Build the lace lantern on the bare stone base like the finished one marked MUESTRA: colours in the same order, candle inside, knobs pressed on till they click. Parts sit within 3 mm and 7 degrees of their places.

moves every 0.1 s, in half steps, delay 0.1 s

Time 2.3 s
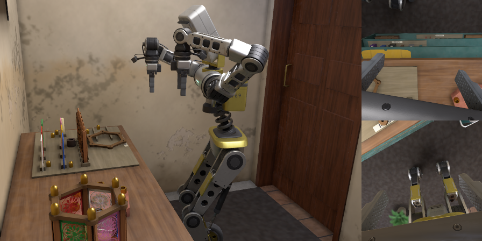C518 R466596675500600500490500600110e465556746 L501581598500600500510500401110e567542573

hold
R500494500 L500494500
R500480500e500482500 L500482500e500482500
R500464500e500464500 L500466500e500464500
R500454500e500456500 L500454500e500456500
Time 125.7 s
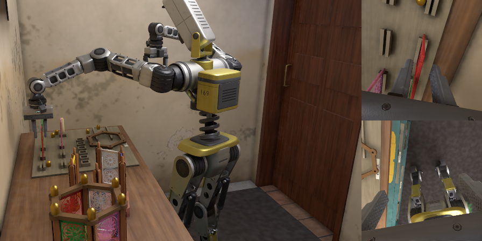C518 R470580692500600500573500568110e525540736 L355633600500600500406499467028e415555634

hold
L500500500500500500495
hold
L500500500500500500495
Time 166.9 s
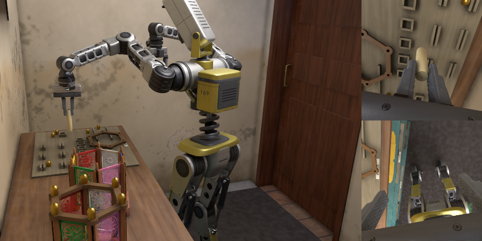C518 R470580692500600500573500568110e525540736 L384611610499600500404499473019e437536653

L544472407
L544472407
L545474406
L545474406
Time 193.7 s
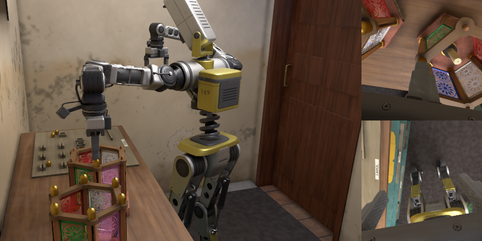C518 R471580693500600499573501568110e525540736 L440604482500600496474504596000e426556554

L499562496
L500546497
L500530497
L501512499
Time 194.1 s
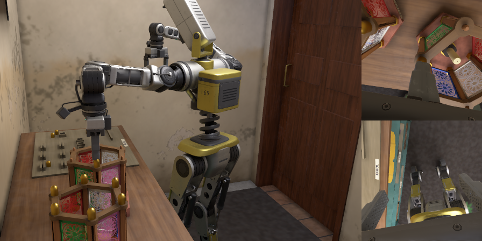C518 R471580693500600500573500568110e525540736 L440604482500600498473502596000e426557553

L500504500
hold
hold
hold
hold
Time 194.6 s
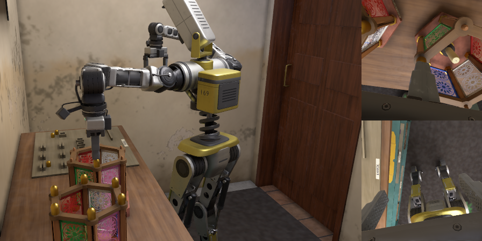C518 R470579692500600500573500568110e525540736 L440604483500600500473500596000e427558553

L497486503
L493470510500500500536
L480470531
L462482553
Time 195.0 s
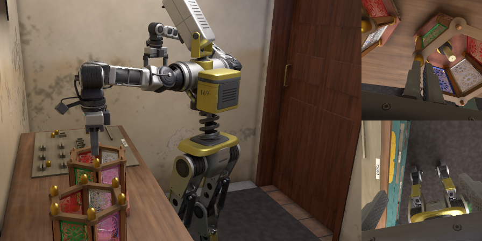C518 R470579692500600500573500568110e525540736 L438599486499600500473500596036e425553556

L446496571
L439510581
L438516588
L438518588
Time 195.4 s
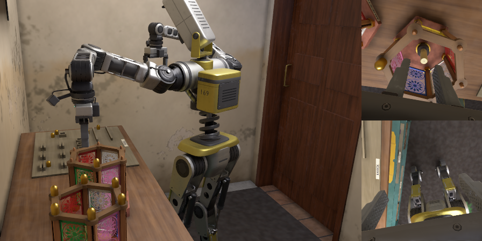C518 R470579692500600500573500568110e525540736 L423600505500600499473500596036e417543575

L438520585
L438524585
L439530584
L442536581
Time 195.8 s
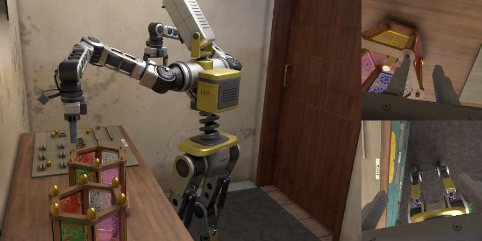C518 R470579692500600500573500568110e525540736 L411605522500600500473500596036e413540593

L442542578
L444548577
L445550575
L445550575
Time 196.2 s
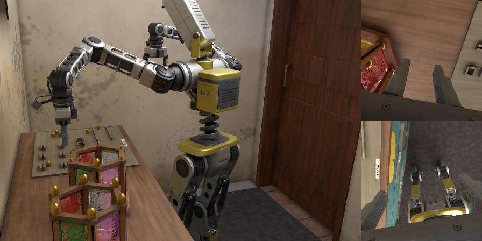C518 R470580692500600500573500568110e525540736 L399616539500600500473500596036e412542607

L445550575
L445550575
L445550575
L445550575
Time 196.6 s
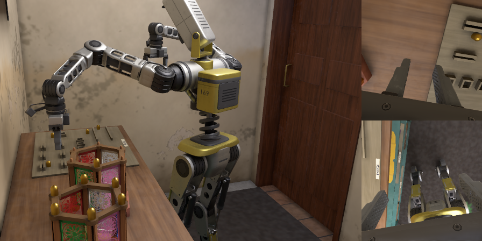C518 R470580692500600500573500569110e525540736 L385629558500600500473500596036e412547619

L445550575
L445550575500500500500
L446552574
L451552567
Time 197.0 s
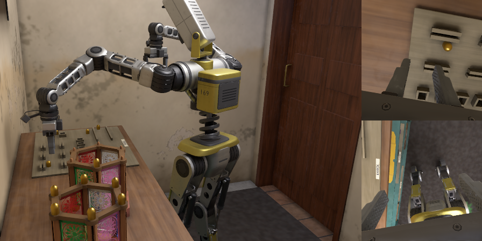C518 R470580692500600500573500568110e525540736 L374639573500600500473500596036e412555627

L467544546
L481534524
L491520508
hold
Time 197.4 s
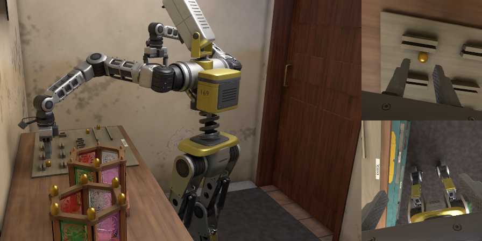C518 R470580692500600500573500568110e525540736 L369647580500600500473500596036e412560629

L501500499
hold
L500500500
L500508500
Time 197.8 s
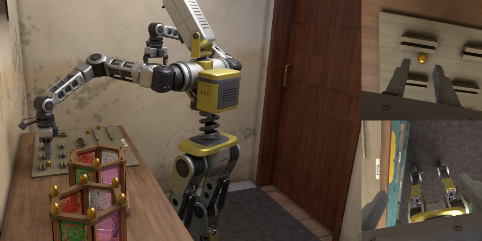C518 R470580692500600500573500568110e525540736 L369646580500600500473500596036e412560629

L503520500
L503530500
L501536501
L500532500
